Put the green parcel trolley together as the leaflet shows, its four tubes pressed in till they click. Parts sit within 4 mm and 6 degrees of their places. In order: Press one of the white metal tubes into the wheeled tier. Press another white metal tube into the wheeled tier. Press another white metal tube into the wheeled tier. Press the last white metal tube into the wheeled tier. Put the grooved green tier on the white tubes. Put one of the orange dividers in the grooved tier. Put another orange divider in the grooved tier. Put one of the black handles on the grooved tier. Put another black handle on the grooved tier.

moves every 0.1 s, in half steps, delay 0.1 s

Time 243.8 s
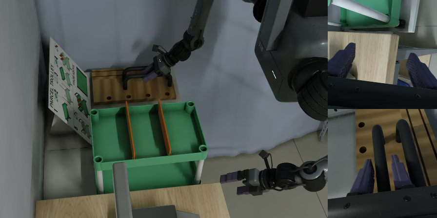C548 R496865626425566488485501599034e561746648 L575836465429566524569572504094e689756469

R500496500
R501474502
R501448502
R500424503
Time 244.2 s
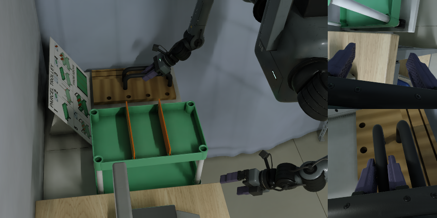C548 R496864626426566488485501599023e562744649 L575836465429566524569572504094e689756469

R500408500
R499398498
R501396494500498500500
R510402477500488500500
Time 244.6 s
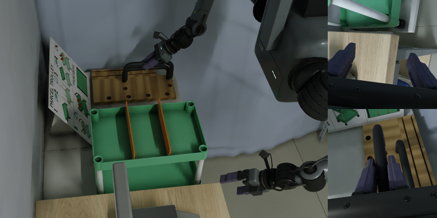C548 R496844626426566489485500599023e570729657 L575836465429566524569572504094e689756469

R520408457500476500500
R527416441500470500500
R531426433498466501500
R533434429498464501500
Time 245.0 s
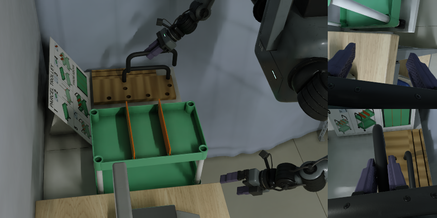C548 R499825620428566481474500596023e583715662 L575836465429566524569572504094e689756469

R535438427500464500500
R534442430500464500500e538476500
R534444433500464500500e534480499
R534446436497464500500e530478499
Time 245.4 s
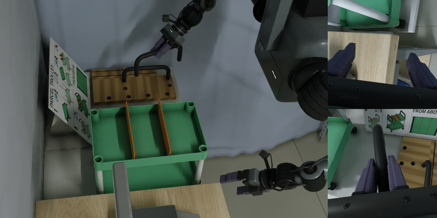C548 R508809603436566460447499585023e593708663 L575836465429566524569572504094e689756469

R534448436499464498500e524484499
R532448437500464500500
R532446437500464500500
R533450439499464498500
